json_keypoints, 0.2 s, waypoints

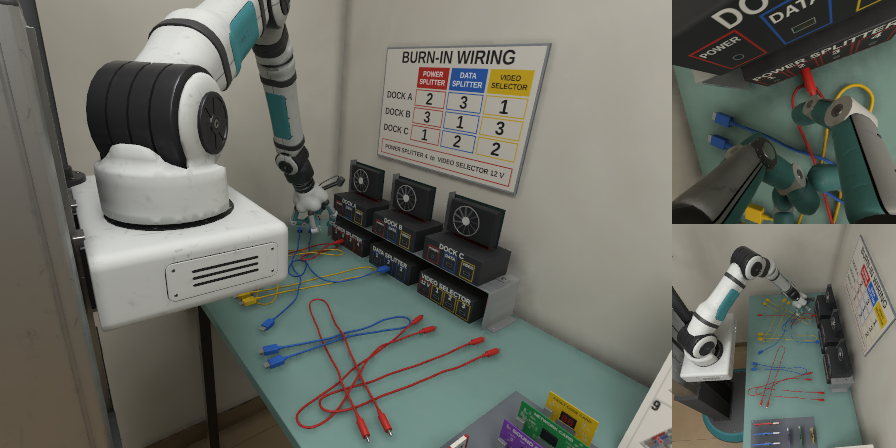R 573 434 883, 50 15 -85, -83 -21 -52, 39, tips 0 28 100, 24 -8 146, 16 22 108, -16 22 108, -23 -7 146. Base. Camera -40 -470 1305, 55 75 -36, 82 -58 6
{"arm": {"points": [512.9, 415.8, 985.9, 596.9, 440.0, 898.6, 548.2, 427.6, 868.0], "thumb": [0.0, 27.7, 100.1], "index": [23.6, -7.7, 146.4], "middle": [15.8, 22.1, 108.1], "ring": [-16.3, 22.1, 107.9], "little": [-23.0, -7.3, 146.3]}, "base": [0.0, 0.0, 0.000]}

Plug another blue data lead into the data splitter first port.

{"arm": {"points": [520.5, 435.1, 986.9, 597.6, 481.3, 902.1, 554.0, 458.4, 870.2], "index": [24.3, -7.6, 146.6], "middle": [15.7, 22.1, 108.2], "ring": [-16.3, 22.2, 107.9], "little": [-22.9, -7.4, 146.3]}, "base": [0.0, -0.1, 0.000]}
